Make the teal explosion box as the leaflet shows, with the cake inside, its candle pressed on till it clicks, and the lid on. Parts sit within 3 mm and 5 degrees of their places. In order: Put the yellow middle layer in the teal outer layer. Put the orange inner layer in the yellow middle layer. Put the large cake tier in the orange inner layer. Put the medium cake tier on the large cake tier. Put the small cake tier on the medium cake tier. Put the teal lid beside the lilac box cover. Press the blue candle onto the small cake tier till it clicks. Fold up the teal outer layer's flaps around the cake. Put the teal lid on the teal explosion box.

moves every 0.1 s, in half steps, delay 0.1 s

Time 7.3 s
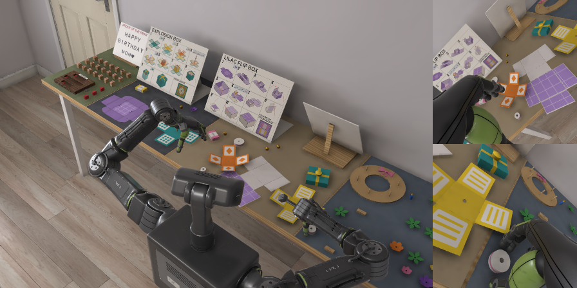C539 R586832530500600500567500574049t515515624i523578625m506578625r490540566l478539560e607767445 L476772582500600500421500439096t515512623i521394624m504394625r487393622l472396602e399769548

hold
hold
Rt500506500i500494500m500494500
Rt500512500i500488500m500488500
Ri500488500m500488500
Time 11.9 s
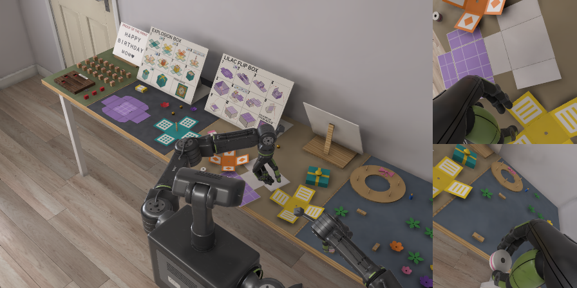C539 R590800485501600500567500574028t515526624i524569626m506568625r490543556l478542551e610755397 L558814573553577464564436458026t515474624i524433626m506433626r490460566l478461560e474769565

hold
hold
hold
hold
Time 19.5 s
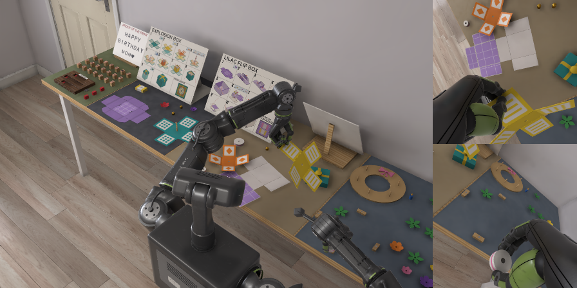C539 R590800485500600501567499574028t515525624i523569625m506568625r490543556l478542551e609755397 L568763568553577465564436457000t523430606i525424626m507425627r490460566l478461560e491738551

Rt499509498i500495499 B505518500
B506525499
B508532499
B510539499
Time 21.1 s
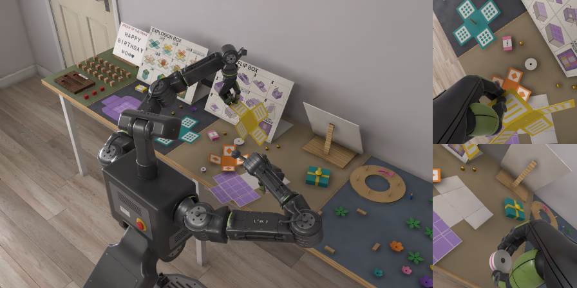C539 R539800562500600501568499574028t515526624i524569625m506568625r490543556l478542551e557755473 L517764645553577464564436457000t523430606i525424626m507425627r490460566l478461560e441738629

B516562499
B515559499
B514555499
B513550499
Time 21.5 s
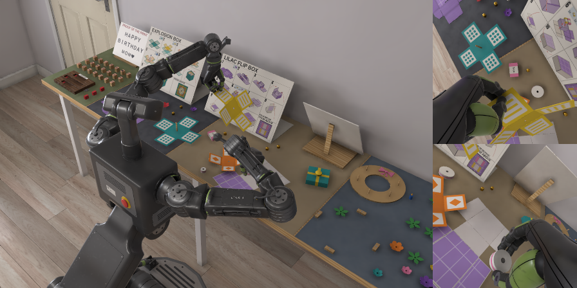C539 R524800584500600501568499573028t515526624i524569625m506568625r490543556l478542551e542755496 L502764668553577464563436456000t523430606i525424626m507425627r490460566l478461560e426738651

B511544499
B509538499
B508532500
B507525500
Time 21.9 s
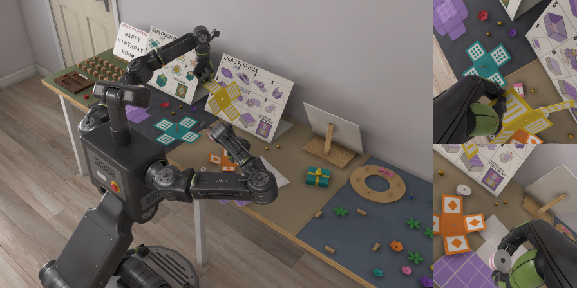C539 R514799599501600500568499573028t515526624i524569625m506568625r490543556l478542551e532755510 L493764683553577464563436456000t523430606i525424626m507425627r490460566l478461560e416738666

B505518500
B503511500
hold
hold
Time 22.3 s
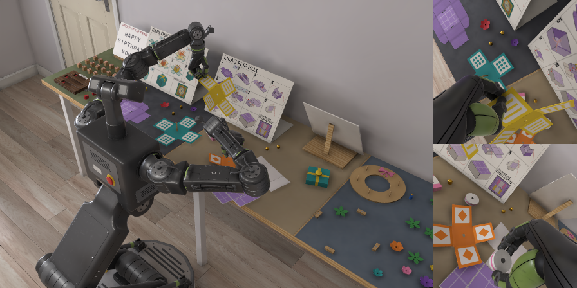C539 R511799604501600500568499573028t515526624i524569625m506568625r490543556l478542551e529755515 L490764688553577464563436456000t523430606i525424626m507425627r490460566l478461560e413738671

hold
hold
hold
L493500503500502500500
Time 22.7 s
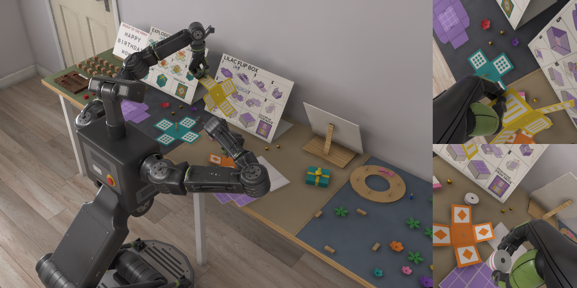C539 R512800603500600501568499573028t515526624i524569625m506568625r490543556l478542551e529755515 L490763687553577464563436456000t523430606i525424626m507425627r490460566l478461560e414738671

L489500502502510500500
L481502503502522502500e489494504
L473506506504534503500e480496511
L468508509506542503500e476498512
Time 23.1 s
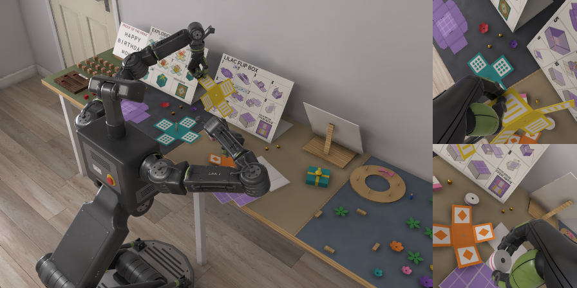C539 R512800603500600501568499573028t515526624i524569625m506568625r490543556l478542551e529755515 L488764687547578459559438448000t523430606i525424626m507425627r490460566l478461560e411738672

L466510509505544505500e474490508
L464508508507546505500
L465508506508546503500
L466510507508546501500
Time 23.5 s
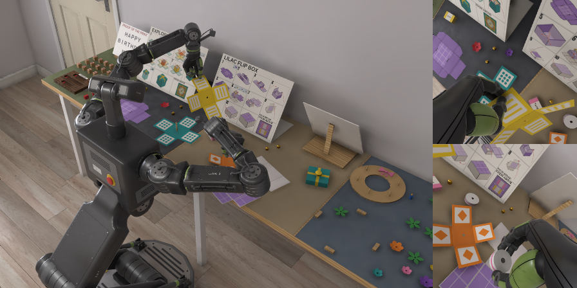C539 R512800603500600501568499573028t515526624i524569625m506568625r490543556l478542551e529755515 L479767689526582449536443427000t523430606i525424626m507425627r490460566l478461560e405737675

L466508507508546501500
L465508506508546501500
L465508506508546501500
L465508506508546501500e467504513
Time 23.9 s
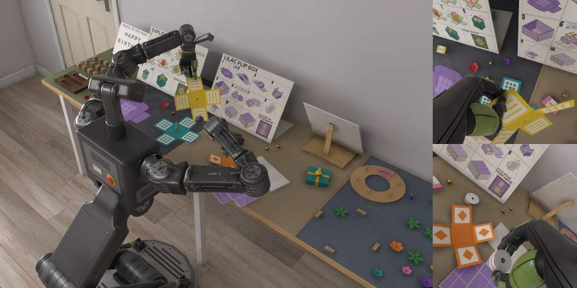C539 R512800603500600501568499573028t515526624i524569625m506568625r490543556l478542551e529755515 L471770691507585448509447415000t523430606i525424626m507425627r490460566l478461560e398739679

L467510505506546501500e466502511
L467510505506546499500
L465510504508546499500
L465510504508546499500
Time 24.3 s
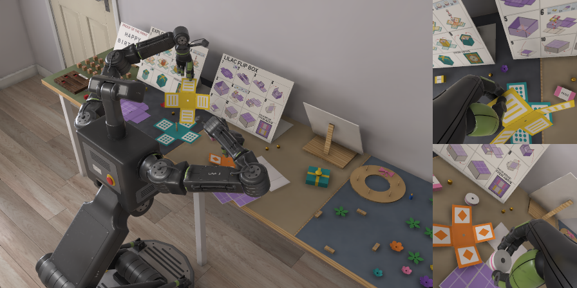C539 R512800603500600501568499573028t515526624i524569625m506568625r490543556l478542551e529755515 L464772692491587452482451415000t523430606i525424626m507425627r490460566l478461560e390740682

L465512504509546497500
L465518504507544497500
L471538503507538497500
L477556502504528499500
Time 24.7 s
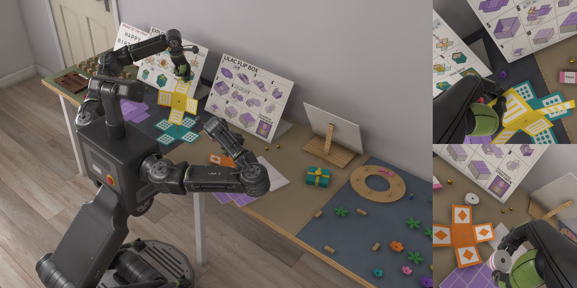C539 R512800603500600501568499573028t515526624i524569625m506568625r490543556l478542551e529755515 L457776694477590462453456423000t523430606i525424626m507425627r490460566l478461560e381745685

L488558500502516500500
L496548499e487520506
L498526498e489508502
Le496500499
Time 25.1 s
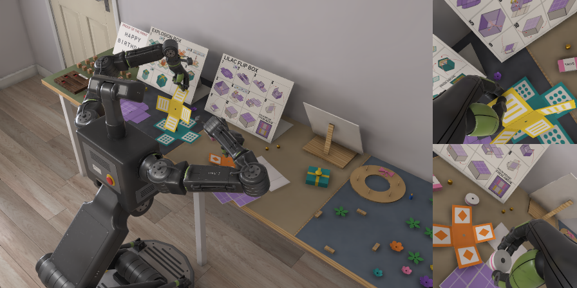C539 R512800604500600501568499573028t515526624i524569625m506568625r490543556l478542551e529755515 L454789694474590466445457428000t523430606i525424626m507425627r490460566l478461560e378750687

L498498498
hold
hold
L500498500
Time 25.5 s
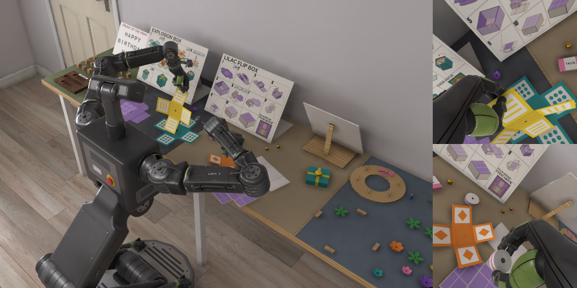C539 R512799603500600501568499573028t515526624i524569625m506568625r490543556l478542551e529755515 L454789694474590466446457428000t523430606i525424626m507425627r490460566l478461560e378749686

L504506503498498498500
L512520504499496496500
L515530507498496498500
L511530508
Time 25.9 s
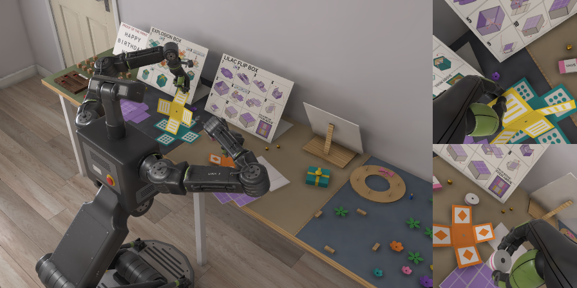C539 R512800603500600501568499573028t515526624i524569625m506568625r490543556l478542551e529755515 L456792695476591465446458427000t523430606i525424626m507425627r490460566l478461560e379752687

L505528509
L503528507
L500530502
L496530497
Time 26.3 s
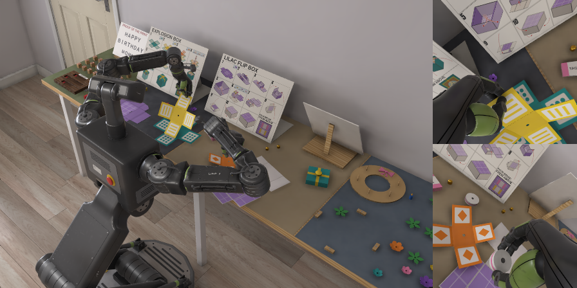C539 R512800603500600501568499573028t515526624i524569625m506568625r490543556l478542551e529755515 L458800696476590464447457427000t523430606i525424626m507425627r490460566l478461560e380755688

L500528500
L505526507
L508524511
L508524511
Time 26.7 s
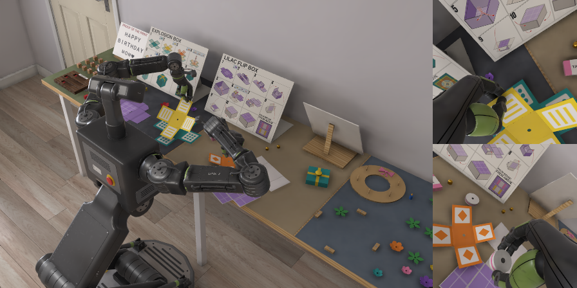C539 R512800603500600501568499573028t515526624i524569625m506568625r490543556l478542551e529755515 L459806698476590464446457427000t523430606i525424626m507425627r490460566l478461560e380758688

L506526511
L505526509
L503520505
hold
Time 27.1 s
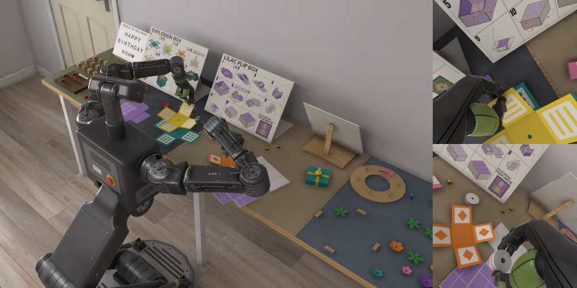C539 R512800604500600501568499573028t515526624i524569625m506568625r490543556l478542551e529755515 L460811700476590464447457427000t523430606i525424626m507425627r490460566l478461560e382761688

L500500500
hold
hold
L498498498
Le498494500
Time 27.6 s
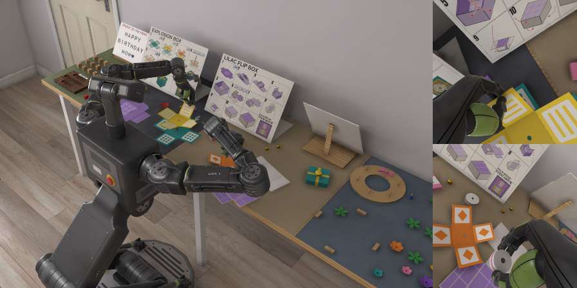C539 R512800603500600501568499573028t515526624i524569625m506568625r490543556l478542551e529755515 L460812700476590465446457427000t523430606i525424626m507425627r490460566l478461560e382761688

L493498493502500500500
Rt502509498m500495498 L490498488
L490498486502500502500
L490496486
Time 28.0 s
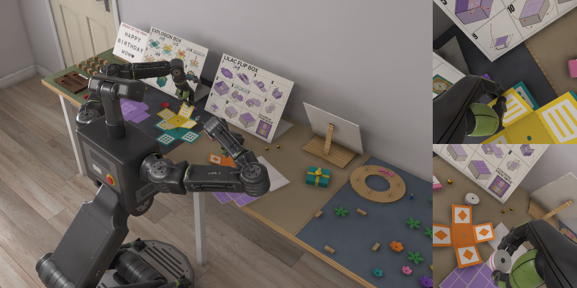C539 R512800603500600501568499573028t516525624i524569625m506568625r490543556l478542551e529755515 L459812698475591466447458427000t523430606i525424626m507425627r490460566l478461560e381760688

L492496489
L493498491
L495506495
L496512497
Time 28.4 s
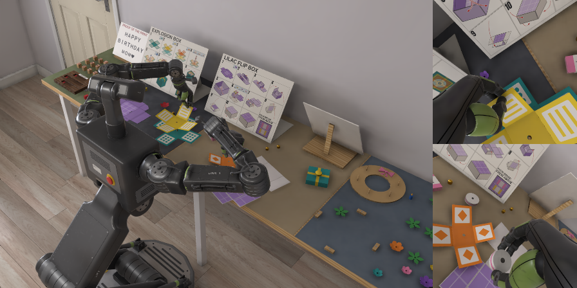C539 R512800603500600501568499573028t516525624i524569625m506568625r490543556l478542551e529755515 L458813696475591466447458427000t523430606i525424626m507425627r490460566l478461560e379760688

L498508498
hold
hold
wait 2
L502518502
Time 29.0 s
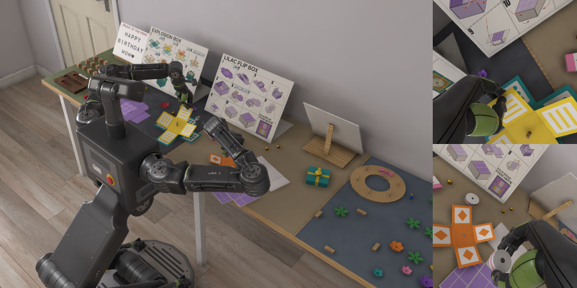C539 R512800603500600501568499573028t516525624i524569625m506568625r490543556l478542551e529755515 L458814696475591466447458427000t523430606i525424626m507425627r490460566l478461560e379760688

L503538507
Rt499509498m500496499 L503546507
L503540505500500498500
L501532504
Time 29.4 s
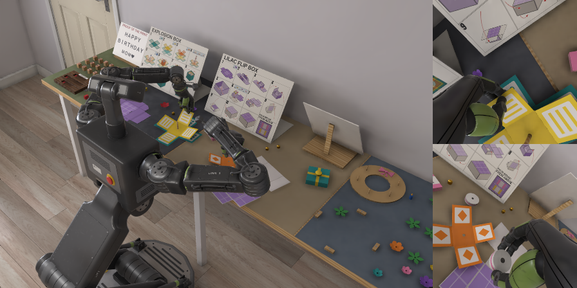C539 R512800604500600501568499573028t515525624i524569625m506568625r490543556l478542551e529755515 L459824697475591466446458427000t523430606i525424626m507425627r490460566l478461560e380765689

L500524502e500508500
L500512500e500502500
L498504498e498500500
hold
